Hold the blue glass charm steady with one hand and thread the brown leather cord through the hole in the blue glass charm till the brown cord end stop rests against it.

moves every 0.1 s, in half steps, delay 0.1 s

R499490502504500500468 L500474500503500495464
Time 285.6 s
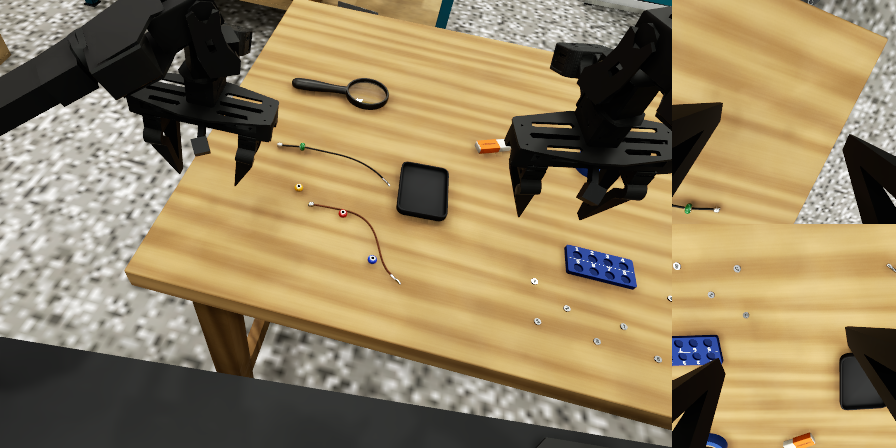C553 R570595329500600498401500514066 L476606346498600499401498515066

R490500506503496502500 L502474501503506490500
R476514510502492501500 L506474501502516485500
R449538517500484500500 L512474502500534475500
R423558523500474500500 L520472502501550466500
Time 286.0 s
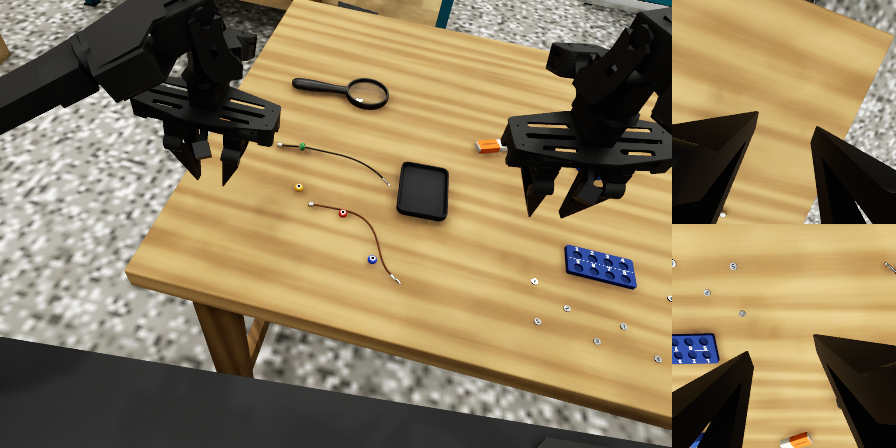C553 R569596330500600499401500512034 L477609346499600498402499520030

R399576528502464501500 L523476504500560459500
R388590531502460501500 L529484502500566454500
R381594532504454500500 L531486502503568454500
R378590533506452501500 L533490502507568451500
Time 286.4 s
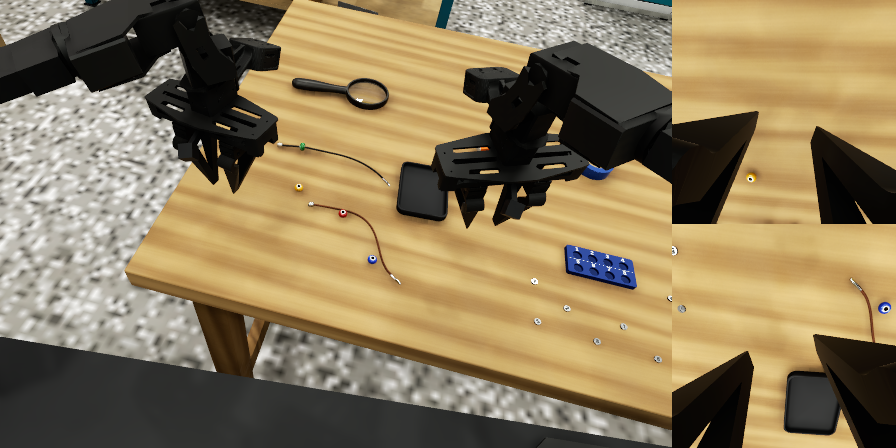C553 R554608334501600498400500494034 L482611346516599494416517552030

R386580528506450501500 L534490501511566449500
R400568522506452501500 L536488502514562446500
R427558516506462501500 L536488502520560445500
R454556509505474503500 L538488505527556444500
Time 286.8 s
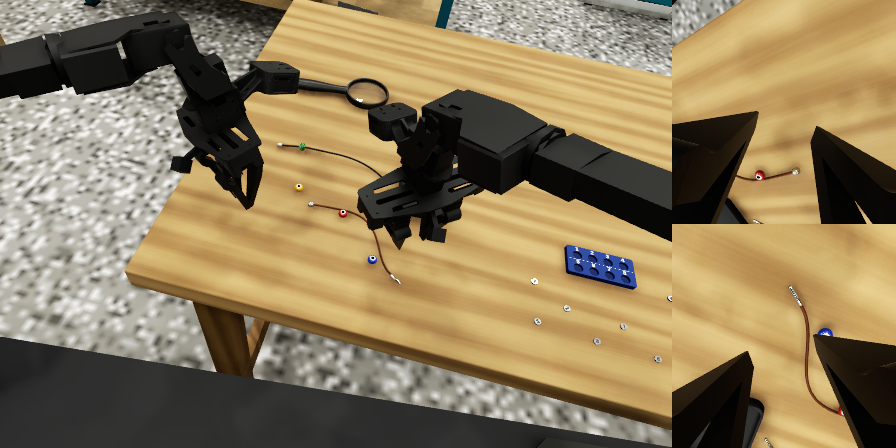C553 R538623337501600499405501468034 L487616345535593487449531580030

R475552507503486502500 L540488502535554442500
R491552504 L541484500545552440500
R497540501 L539482499553546443500
L536478502556538445500
